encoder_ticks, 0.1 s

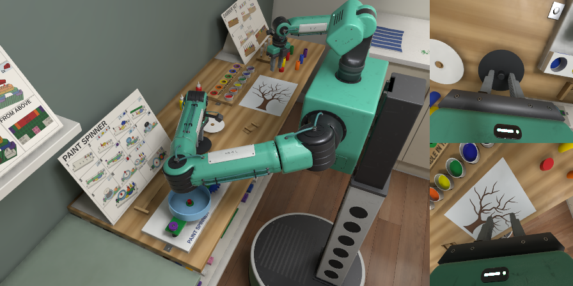R joints 76 90 -76 124 -90 90 62, 414 -459 122, 0 0 -100, -46 -89 -1, 38. L joints 76 31 -85 104 77 -91 72, 552 96 36, 0 0 -100, -1 100 0, 33. Torso joints 681. Base. Camera 0 1052 1050, 33 -66 -68, -90 -44 0
2912,3069,1187,3458,1024,3070,2750,38,2910,2405,1084,3226,2927,1017,2867,33,681,0,0,2048

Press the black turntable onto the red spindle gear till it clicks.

2912,3069,1187,3458,1024,3070,2750,38,2903,2404,1081,3224,2920,1023,2866,33,681,0,0,2048
